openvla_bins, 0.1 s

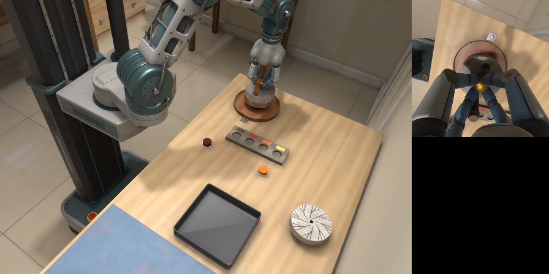R 191 -190 1103, -4 68 74, 53 64 -56, 18, tips 0 -19 156, 20 0 157, 0 17 157, -17 0 156. Base. Camera 791, 5 -67 -74

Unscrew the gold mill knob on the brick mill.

128 128 128 130 100 96 4 128 128 128 128 128 128 128 128 128 128 128 128 128 128 128
